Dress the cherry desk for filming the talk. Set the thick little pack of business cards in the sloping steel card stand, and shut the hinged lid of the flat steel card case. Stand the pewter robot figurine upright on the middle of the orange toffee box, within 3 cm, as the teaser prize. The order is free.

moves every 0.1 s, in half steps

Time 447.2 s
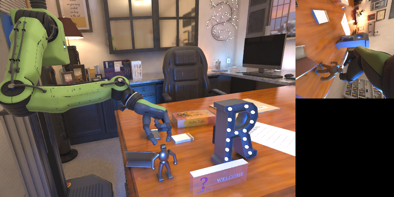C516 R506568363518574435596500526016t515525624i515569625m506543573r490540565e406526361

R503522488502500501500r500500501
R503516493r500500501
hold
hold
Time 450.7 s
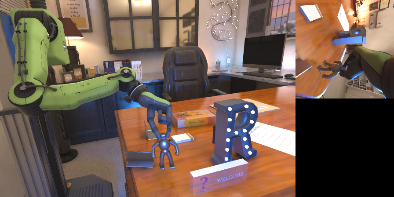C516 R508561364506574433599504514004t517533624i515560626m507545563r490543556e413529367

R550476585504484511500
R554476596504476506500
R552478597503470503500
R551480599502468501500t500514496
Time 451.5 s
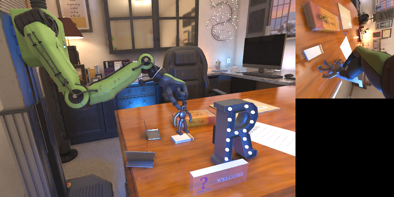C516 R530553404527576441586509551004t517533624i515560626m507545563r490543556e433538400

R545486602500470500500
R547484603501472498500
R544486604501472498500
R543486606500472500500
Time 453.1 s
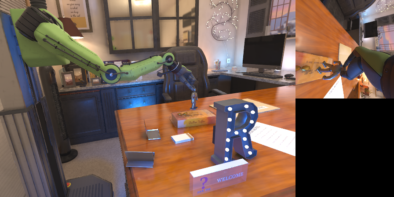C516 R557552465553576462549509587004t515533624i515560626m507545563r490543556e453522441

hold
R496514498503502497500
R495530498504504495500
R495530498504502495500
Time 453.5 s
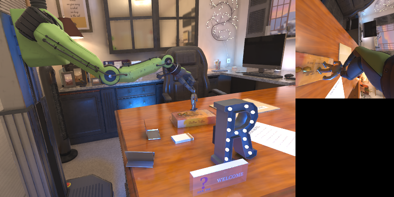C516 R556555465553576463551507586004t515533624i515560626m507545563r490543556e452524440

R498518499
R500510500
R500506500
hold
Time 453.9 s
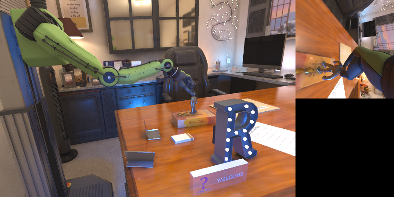C516 R556558465554575463551505586004t515533624i515560626m507545563r490543556e451525440

R498500499t501510497i502488496
Rt500504499i500496499
Rt500499500i500501500
Rt500498500i500502500
Rt500497500i500503500
Rt500496500i499504500
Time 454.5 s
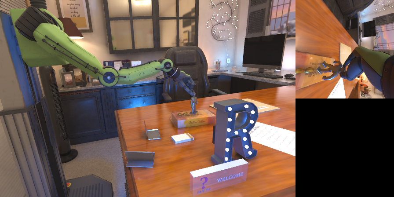C516 R556558465554575463551505586008t515530624i515562626m507545563r490543556e451525440

Rt500492500i499509500m500499505r500498504
Rt500494500i500507499m500499504r500497506
Rm500499508r500498507
Rr500500506
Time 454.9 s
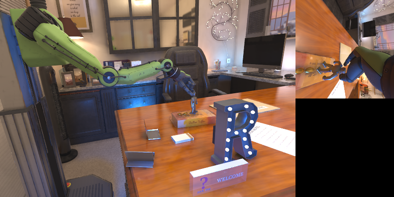C516 R556558465554575463551505586018t515524624i515570625m507543568r490540562e451525440

Rm500500506r500500504
Rm500500502
Rm500500502
hold
hold
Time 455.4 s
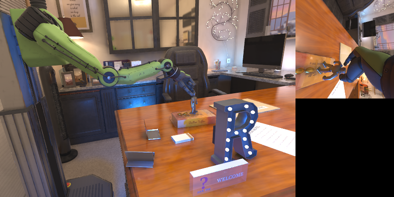C516 R556558465554575463551505586019t515523624i515571625m507543574r490540566e451525440

R493470506t500491500i500509500
R486444507502500501500t501482500i500517500
R479442497510508502500t500476500i500524500
R475460478518518504500t500477500i500522500
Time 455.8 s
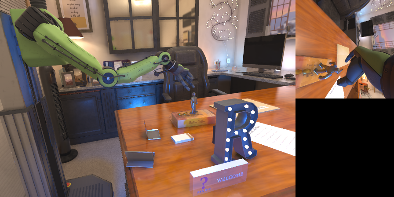C516 R553549465552578465554502584050t515503625i515592626m507543574r490540566e450526440

R471482452520528504500t500483499i500515499
R467502431521532507500t500489498i500509498
R464524419518534508500
R461542415516534509500
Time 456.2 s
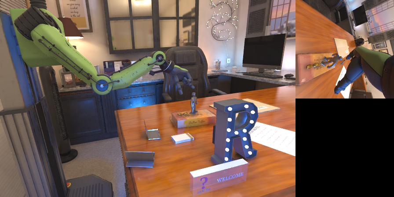C516 R545551451540585466572493569070t515488623i515604624m507543574r490540566e445533432

R461556415515534511500
R462566418512534512500
R465574421511532514500
R467578427511532514500
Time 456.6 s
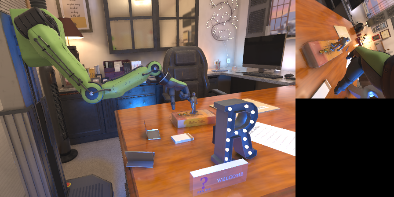C516 R536565434524591467587495549071t515488623i515604624m507543574r490540566e437539421

R472576433510530511500
R477572442510528511500
R484564456509524510500
R489556469508520508500
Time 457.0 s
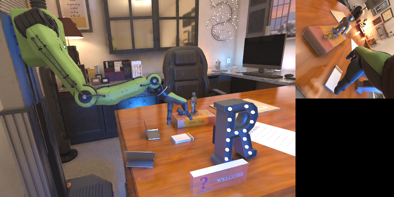C516 R531580424511595470595499531071t515488623i515604624m507543574r490540566e433541413

R495546481507514505500
R499536488503508503500
R501518494
hold
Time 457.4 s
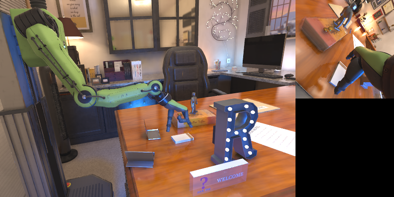C516 R531587421507596472597500526071t515488623i515604624m507543574r490540566e433541412

hold
hold
hold
R499518497
R500536496
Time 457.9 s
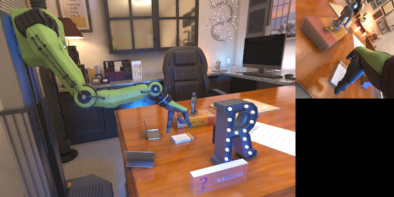C516 R531589421507596472596500526071t515488623i515604624m507543574r490540566e433541412

R500540496502500501500
R502532496
R502526496
R501518498
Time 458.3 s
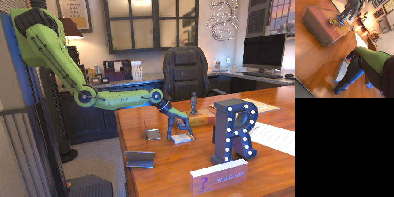C516 R531596420507596472597500526071t515488623i515604624m507543574r490540566e433541413

R501510498
hold
hold
Rt500504501i500496501
Rt500505501i500495501
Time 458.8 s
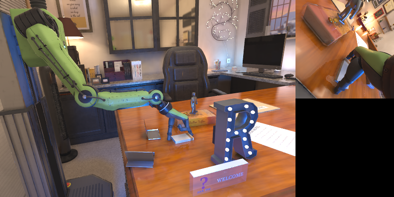C516 R531596420507596473597500526069t515489623i515602625m507543574r490540566e433541413

Rt500507501i500495501
Rt500507501
R498502499500500500500t500505501i500502499
Rt500509502i500496501m500500498r500500498
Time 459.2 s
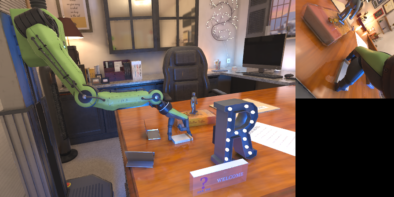C516 R531596420508596473597500526062t515493624i515597626m507543574r490540566e433541413

Rt500515503i500490502m500500497r500500497
R500500500t500515502i500488502m500500497r500500497
Ri501488502m500500497r500500497
Rm500500497r500500497
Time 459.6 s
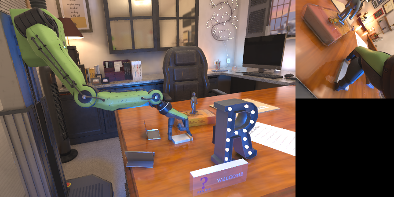C516 R531596420508596473597500526060t515494624i515596626m507543570r490540562e433541413

Rt501515502i501490502m500500497r500500497
Rm500500497r500501497
hold
R500502500502502501500t500515502i500491501m500500497r500501498
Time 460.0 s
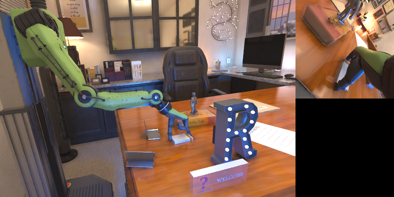C516 R531596420508596473597500526060t515495624i515596627m507543567r490541559e433541413

R501502498507510503500t500513502i500493501m500500497r500501498
R501500498514520504500t500511502i500494501
R502502496518528504500t500510502m500501498r500501499
R502502495521532503500i500495501r500501499
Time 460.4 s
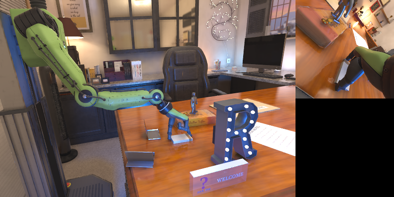C516 R531596420503598480599499514061t514494624i515596627m507544564r490542557e434540413

R502502495521532503500t501510502i500496501m500502499
R500502496521532503500t502510502
R500502496520532500500
R500502496520532498500t503508502
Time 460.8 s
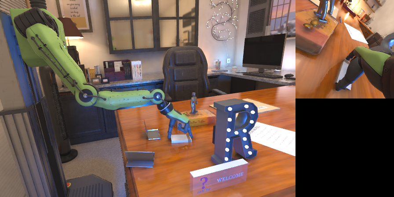C516 R531596420500600495600500491062t514495625i515597626m507545563r490543556e435540412

R500502496521532496500i500495501
R500502496522532494500
R500502496522530494500
R498502495523530493500
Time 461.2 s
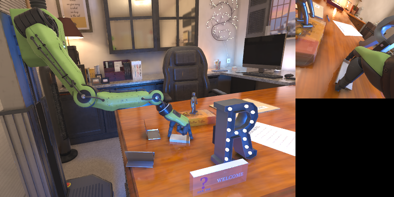C516 R531596419504599510595500469062t515494625i515597626m507545563r490543556e433540410

R498502495524530491500
R495504496522528490500
R495504496523526488500
R497504497521524487500t500508501i499496501m500499501
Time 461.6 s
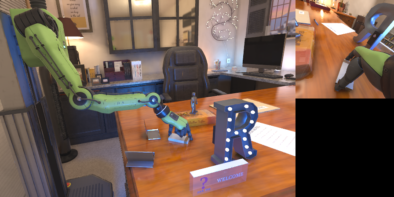C516 R531596419514596525587500450062t516494625i516597626m507545563r490543556e429542408

R497504497520520489500
R496504498518516488500
R496504498516512489500i499495501
R496504498512510492500
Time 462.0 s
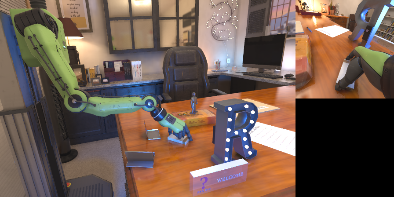C516 R531596419526590534580500440061t515495625i515597626m507544563r490543556e425544406

R499502497507506494500
R501502498
hold
hold
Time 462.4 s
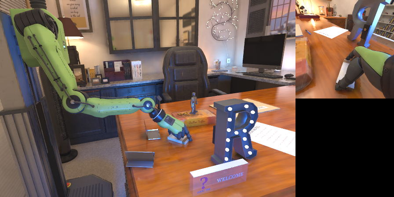C516 R531596419529589537578500438061t515495625i515597626m507544563r490543556e424544406

R501482498497500501500t501508501i500492501
R499464497494498504500t501509502
R492458492485494509500m500501499
R480466487478488515500t500510501i501492501
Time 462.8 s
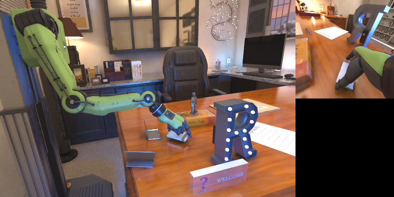C516 R529590418523592531580500440060t516496625i515596626m507545563r490543556e424544404

R467470477475486517500
R457476468472484518500
R448478460472484518500
R440478457472484518500
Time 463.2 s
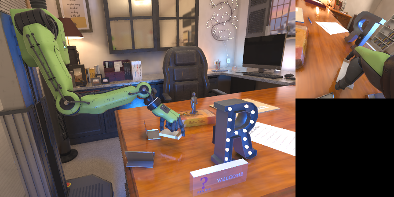C516 R519585410508599513586500450060t516496625i515596626m507545563r490543556e422544399

R434478452470484518500
R432480451471482516500
R431482448470482513500
R429484447470480513500
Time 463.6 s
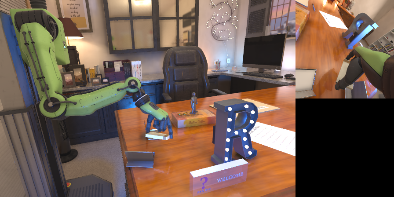C516 R504581398497600492592499462060t516496625i515596626m507545563r490543556e413543389

R431486448471480511500t499508501i500491502
R434488452472480510500
R443492456474480508500
R453498462480480506500
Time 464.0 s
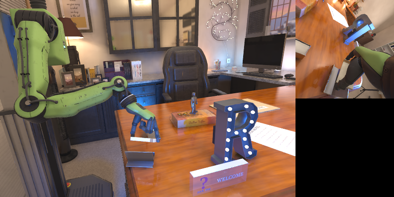C516 R490579387494596472597500476060t515496624i515596626m507545563r490543556e403539376

R466502474483482504500
R475506483488484503500
R487512490495488502500
R493518495497492501500
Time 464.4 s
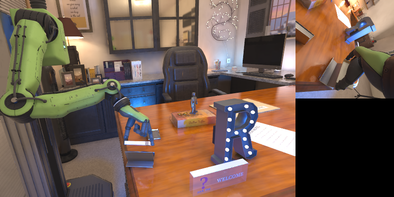C516 R486580383496594465599500487060t515496624i515596626m507545563r490543556e397535370

R498514499
hold
hold
hold
R503512499503500499500t501507501i500494501
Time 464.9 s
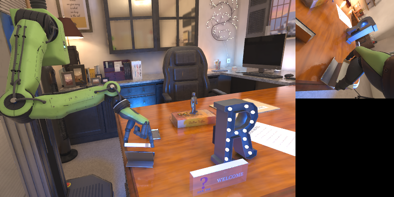C516 R486582383496594465599500488060t515496624i515596626m507545563r490543556e397536370

R503524499t500505501i499496501m500500501
R501530498504500500500t500504501m500499501r500500501
R501530498504500500500i500496501m500499502
R501530498504500500500t500503501i500496501m500499502r500499502
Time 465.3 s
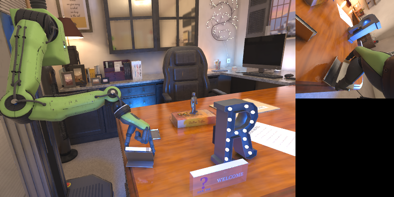C516 R486588383496595468599500488061t515495624i515597626m507545564r490543557e396537372

R500530500504500500500i500497501m500500502r500499502
R500526500504500500500m500500502r500499502
R500520500504500500500m500500502
R500512500503500499500i500498500r500500501
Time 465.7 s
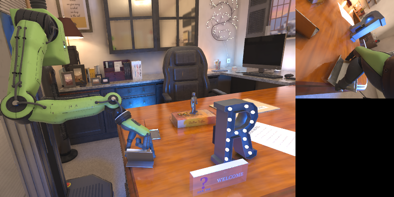C516 R486593383496595471599500488062t515494624i515597626m507544566r490542559e395538373

Rm500500501r500500501
Ri500499500
hold
Rt500504500m500500501r500500501
R499500502t500501500m500500501r500500501
Rt500499500i500501500m500500499r500500499
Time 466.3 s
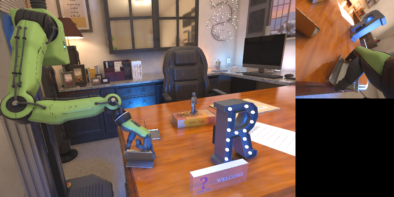C516 R486594383496596471599500488062t515493624i515596627m507544568r490541560e395538373

R499498502t500498500i500503499m500500499r500500499
Rt500498500i500505499
Rt500498500
Rt500498499m500500501r500500501
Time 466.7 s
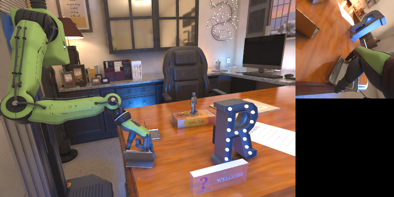C516 R486593383496596471599500488067t515490624i515598626m507544567r490541559e395538373

Rt500498499i500505498m500499504r500499503
Ri500505498m500499505r500499505
Ri500506498m500500505r500499505
hold
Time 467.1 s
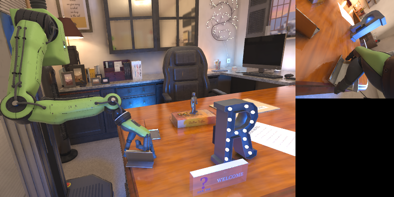C516 R486593383496596471599500488069t515488623i515600625m507543572r490540564e395538373

hold
Rm500500501r500500501
Ri500503499
hold
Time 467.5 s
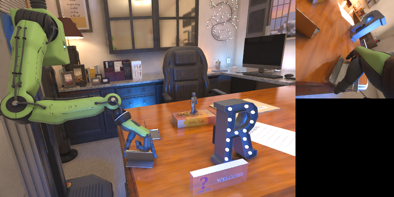C516 R486593383496596471599500488071t515488623i515604624m507544574r490540566e395538373

hold
hold
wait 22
R500470504496500500500
R501442512494500499500
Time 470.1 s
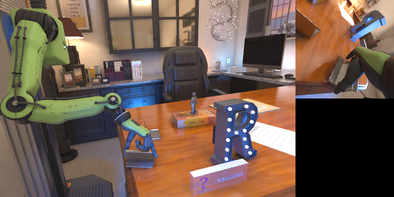C516 R486591383496595470599500488072t515488623i515605624m507544574r490540566e395538373

R498432519493494495500
R495442526498486490500t500510501i500496501
R489460539505478485500t500518502i500488502
R486474553511472481500t500517501i500488501
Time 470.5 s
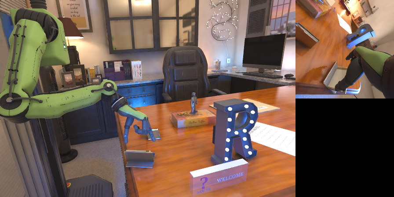C516 R486579389506595469600493497059t515497624i515597626m507544574r490540566e393534369

R483484564514470482500t500514500i500493499
R481488573516470483500t500512500i500497498
R480492576517470481500t500512500i500493499
R477496577519470482500t500511500i500489500
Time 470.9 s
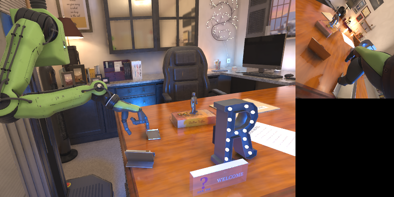C516 R483576404524595483596479517037t515514624i515588625m507544574r490540566e385534368

R475502577520472480500t500509500i500488500
R473506576518474479500t500508500i500488500
R477516568516476479500t500508500i500488500
R476524559514480478500t500508500i500488500
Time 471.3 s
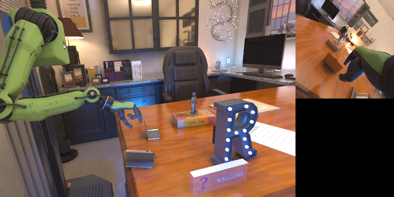C516 R479577420540592500587462531018t515525624i515572626m507544574r490540566e375538376

R481526544511486479500t500502500i500493500
R489524530508490482500t500508498i501491498m500500499r500500499
R500522515505494485500t500502500i500496500m499500500r500500501
R507520505502498490500t500505499i501494499r500500499
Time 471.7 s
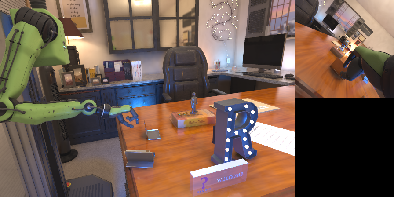C516 R477582428552585509578448535006t515532623i516562625m506544573r490540566e368541385

R506512501t501515495i502484494m500500498r500500498
Rt500501500i500498500m500500501r500501500
R500500500t501508498i501493498m500500499r500500499
Rt499493503i498508503m500500502r500500502
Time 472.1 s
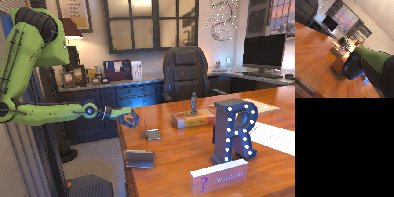C516 R478584428554584509577447535000t516538622i516555623m506544573r490541565e368542386

R502500501i499507502m500500501
R514498502500502500500r500500501
R527496503
R531494503499504497500
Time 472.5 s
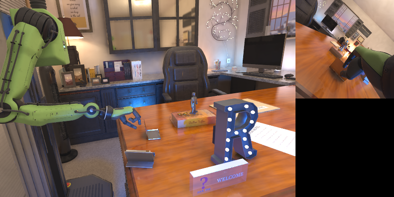C516 R481583428554584509577447534005t515533624i516561625m506544574r490540566e370543387

R533494504
R533496504499504497500
R535500504
R533504505499504497500
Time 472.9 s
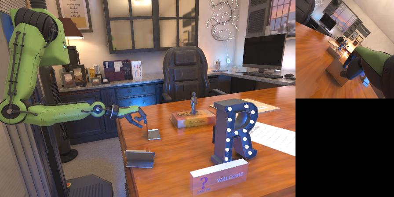C516 R488583429555583507577446533005t515533625i516561625m506544574r490540566e376546390

R533506505
R533510505501504498500
R531514505
R531514505498502499500
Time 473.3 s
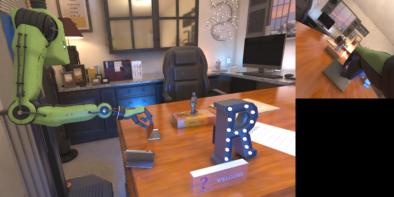C516 R495585430557582506577445531005t515533625i516561625m506544574r490540566e381548394

R532510507498502499500
R533510510
R531510509501502498500
R530514507
